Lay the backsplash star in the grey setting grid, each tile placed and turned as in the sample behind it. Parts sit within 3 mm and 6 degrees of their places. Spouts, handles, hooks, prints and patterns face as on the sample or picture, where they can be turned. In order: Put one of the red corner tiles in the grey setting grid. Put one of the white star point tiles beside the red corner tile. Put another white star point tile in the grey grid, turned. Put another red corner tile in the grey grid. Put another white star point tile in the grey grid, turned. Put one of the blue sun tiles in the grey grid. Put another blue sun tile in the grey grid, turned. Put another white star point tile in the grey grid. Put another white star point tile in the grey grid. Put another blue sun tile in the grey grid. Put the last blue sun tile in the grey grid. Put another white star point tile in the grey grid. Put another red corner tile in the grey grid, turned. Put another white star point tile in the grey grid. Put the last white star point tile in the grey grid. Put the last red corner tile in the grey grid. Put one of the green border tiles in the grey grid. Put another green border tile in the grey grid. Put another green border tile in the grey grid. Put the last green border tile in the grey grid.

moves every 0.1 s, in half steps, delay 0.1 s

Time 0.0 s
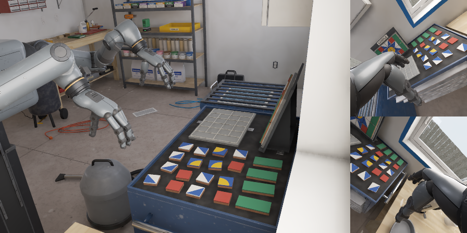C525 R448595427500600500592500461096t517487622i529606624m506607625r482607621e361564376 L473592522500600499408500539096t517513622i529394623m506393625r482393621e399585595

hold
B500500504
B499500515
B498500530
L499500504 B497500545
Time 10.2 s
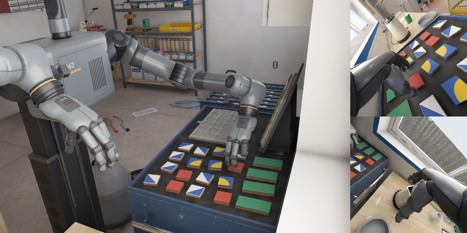C525 R447582384500600500589500455096t517487622i529606623m506607625r482607621e340518408 L538638458499600499548501588064t517494624i527413624m506413624r487460567e498594547

L498530500
L498522500
L500510500
L500504500
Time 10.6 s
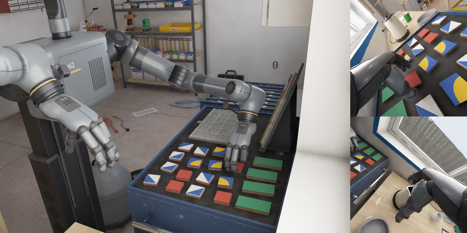C525 R447582384500600500589500455096t517487622i529606623m506607625r482607621e340518408 L538643458499600499548501588064t517494624i527413624m506413624r487460567e497596547

hold
hold
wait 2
L500504502
L500508502
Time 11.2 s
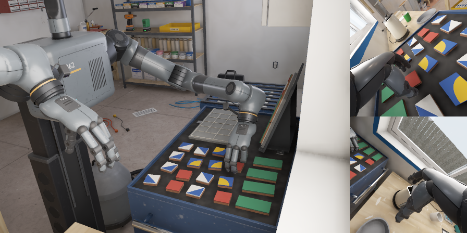C525 R447582384500600500589500455096t517487622i529606623m506607625r482607621e340518408 L538644458499600499548501588064t517494624i527413624m506413624r487460567e497596547

L500510500
L500510500
L500508500
L500508500
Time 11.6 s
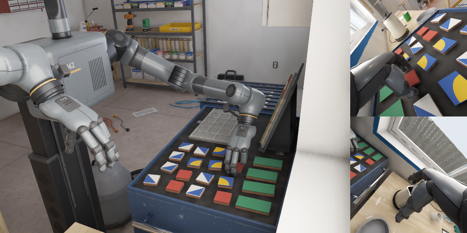C525 R447582384500600500589500455096t517487622i529606623m506607625r482607621e340518408 L538646458499600499548501588064t517494624i527413624m506413624r487460567e497596547

L500508500
L500500500
hold
hold
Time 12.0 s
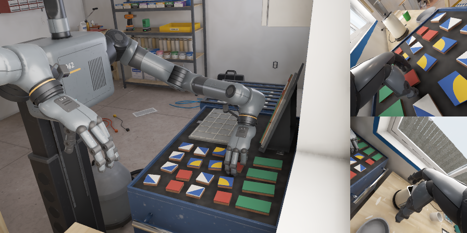C525 R447582385500600500589500455096t517487622i529606623m506607625r482607621e340518408 L538646458499600499548501588064t517494624i527413624m506413624r487460567e497597546

hold
hold
hold
L498498502
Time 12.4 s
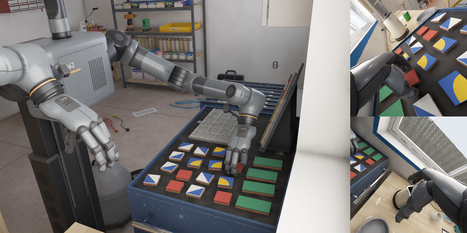C525 R447582384500600500589500455096t517487622i529606623m506607625r482607621e340518408 L538646458499600499548501588064t517494624i527413624m506413624r487460567e497597546

L498496502498498500500
hold
hold
hold
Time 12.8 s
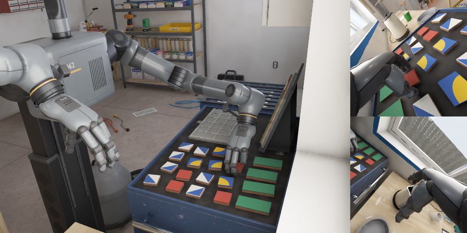C525 R447582385500600500589500455096t517487622i529606623m506607625r482607621e340518408 L538645458499600498547502588064t517494624i527413624m506413624r487460567e496597547

Lt500495500i499507500m500506500
Lt500490500i499512500m500511500
Lt500489500i499513500m500512500
Lt500490500i499512500m500512500
Lt500490500i500504500m500505500
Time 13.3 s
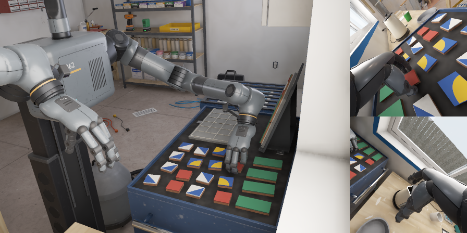C525 R447582384500600500589500455096t517487622i529606623m506607625r482607621e340518408 L538645458499600498547502588046t517486624i526423624m506423625r487460567e496597547

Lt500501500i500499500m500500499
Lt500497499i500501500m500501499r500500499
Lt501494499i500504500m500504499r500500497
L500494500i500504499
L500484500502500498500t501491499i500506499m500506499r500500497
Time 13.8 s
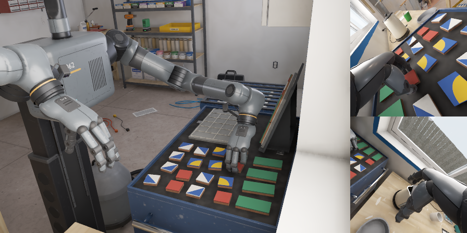C525 R447582384500600500589500455096t517487622i529606623m506607625r482607621e340518408 L538645458499600498547502588041t517484624i526426625m506426624r487460566e496597547

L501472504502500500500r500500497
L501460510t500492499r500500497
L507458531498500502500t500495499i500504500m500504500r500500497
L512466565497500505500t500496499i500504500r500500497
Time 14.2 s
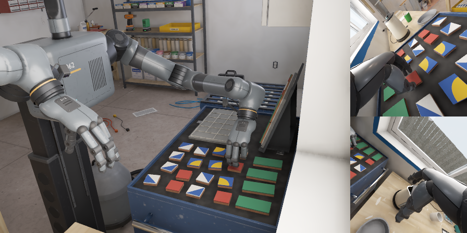C525 R447582384500600500589500455096t517487622i529606623m506607625r482607621e340518408 L538640459499600499547501588027t518476623i525432624m506432623r487460562e497595549

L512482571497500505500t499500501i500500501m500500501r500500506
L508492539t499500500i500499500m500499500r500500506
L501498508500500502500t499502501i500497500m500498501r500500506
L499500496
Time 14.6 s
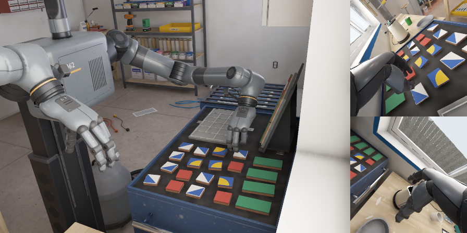C525 R447582385500600500589500455096t517487622i529606623m506607625r482607621e340518408 L540635471497600497547504588024t517474623i525433624m506433624r487460565e497595558

L499500496500500500500t500503501i500497501m500497501
L499504490t500508500i501492500m500492500
L495510479502498498500t500513500i501488500m500487500
L493516463502496498500t500512500i501489500m500489500
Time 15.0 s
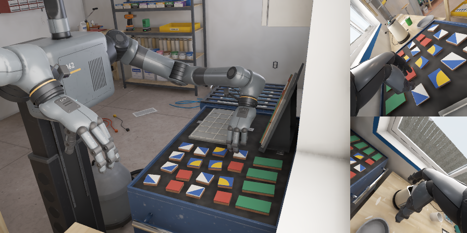C525 R447582384500600500589500455096t517487622i529606623m506607625r482607621e340518408 L540635470497600497546504588031t517477624i526429625m506429625r487460567e497595557

L490520447502496498500m500493500
L491520451502496498500
L493514465502496498500
L495506481502498498500
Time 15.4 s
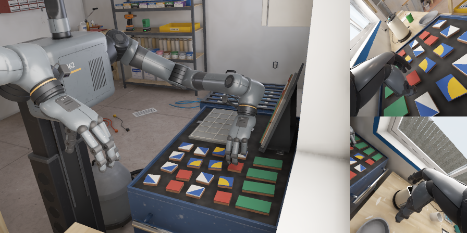C525 R447582384500600500589500455096t517487622i529606623m506607625r482607621e340518408 L538639460498600498544502590053t517488624i527419625m506418625r487460567e497596550

hold
hold
hold
L500516502
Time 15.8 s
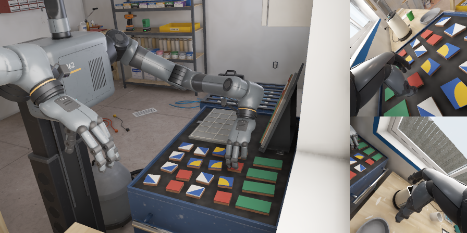C525 R447582385500600500589500455096t517487622i529606623m506607625r482607621e340518408 L538640458499600499543501590054t517489624i527419625m506418625r487460567e497596548

L500528502
L500528502
L500520500
hold
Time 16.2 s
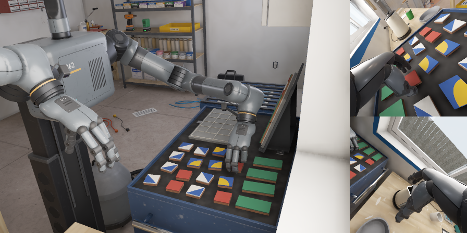C525 R447582384500600500589500455096t517487622i529606623m506607625r482607621e340518408 L538644458499600499543501590054t517489624i527419625m506418625r487460567e496597548

L500502500
hold
hold
Lt500493500i499505500m500506500
Lt500488500i499511500m500511500
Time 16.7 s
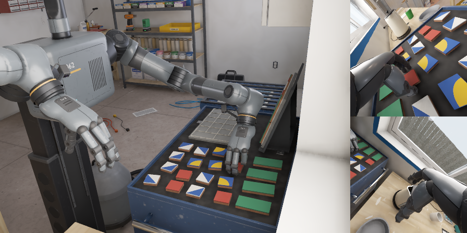C525 R447582384500600500589500455096t517487622i529606623m506607625r482607621e340518408 L538646458499600499543501590054t517489624i527419625m506418625r487460567e496598547

Lt500487500i499512500m500512500
Lt500498500i500501500m500501500
Lt501494499i500500499m500500499r500500498
Lt501491498i500501499m500501498r500500497
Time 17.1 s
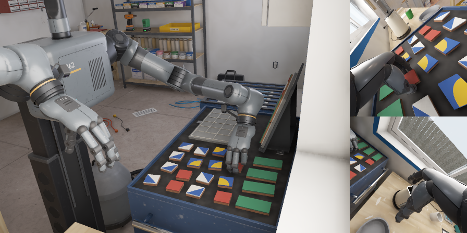C525 R447582385500600500589500455096t517487622i529606623m506607625r482607621e340518408 L538646458499600499543501590041t516483624i526425625m506425625r487460567e496598547

L500494502498500500500
L500484502t501492499i500506500m500506499r500500497
L501470504r500500497
L501458510
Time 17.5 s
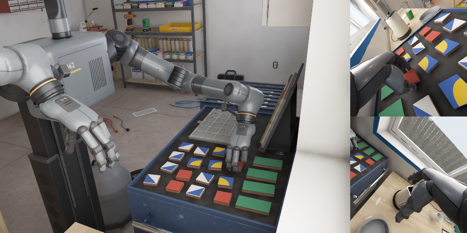C525 R447582384500600500589500455096t517487622i529606623m506607625r482607621e340518408 L538644458499600498543502590040t517481623i526424625m506425624r487460563e496597548

L507456531498500502500i500505499r500500497
L512466565497500505500
L517480588497502507500
L518494598499502506500t500491499i500504499m500504499r500499497
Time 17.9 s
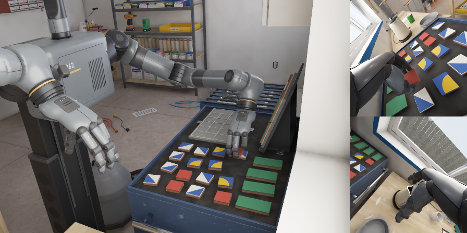C525 R447582384500600500589500455096t517487622i529606623m506607625r482607621e340518408 L540635468498600497543504590040t517482624i526425625m506426625r487460560e497596555

L518502598499502506500
L518504596499502506500
L518504594499500504500
L518504596497500505500r500499499
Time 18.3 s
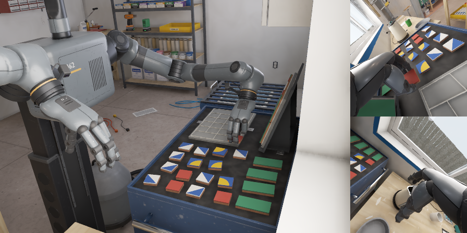C525 R447582385500600500589500455096t517487622i529606623m506607625r482607621e340518408 L544635490494600495544507589040t516482624i526426624m506425625r487459557e494595568

L515506591497502507500e490486542
L514508579
L513510559501500504500
L507510537
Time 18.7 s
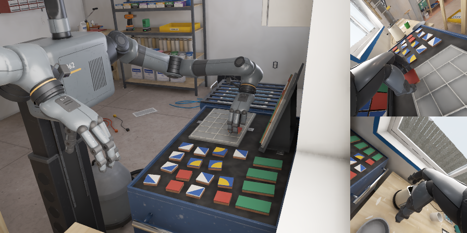C525 R447582385500600500589500455096t517487622i529606623m506607625r482607621e340518408 L547637508490599493544511589040t516482624i526426624m506425625r487458556e491593577

L503508520
hold
hold
hold
L502510500
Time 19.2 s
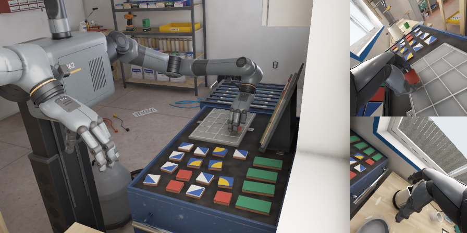C525 R447582384500600500589500455096t517487622i529606623m506607625r482607621e340518408 L548638512489599493544511589040t516482624i526426624m506425625r486458556e490592579

L502520500
L500520500
L500514502
L502508502
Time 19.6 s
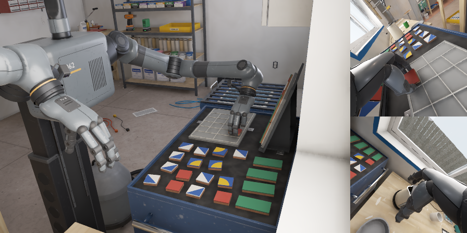C525 R447582384500600500589500455096t517487622i529606623m506607625r482607621e340518408 L548642512489599493544511589040t516482624i526426624m506425625r486458556e490593578

L504504501
L504502501502500498500
hold
L500502498507502495500
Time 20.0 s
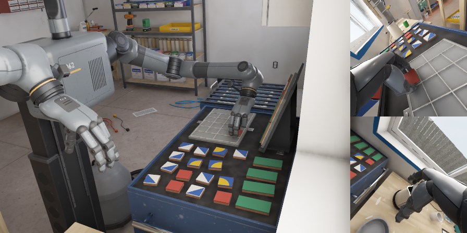C525 R447582385500600500589500455096t517487622i529606623m506607625r482607621e340518408 L549643512490599494544510589040t516482624i526425624m506425625r486458556e490594577

L497504496511502490500
hold
hold
hold
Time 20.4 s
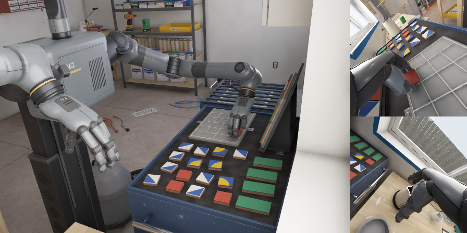C525 R447582385500600500589500455096t517487622i529606623m506607625r482607621e340518408 L548643512495600499545503589040t516482624i526425624m506425624r486458556e490593578

Lt501495500i500502500m500502500
Lt499500500i500501500m500501500
Lt500501500i500499500m500499500
Lt500502500i500498500m500498500
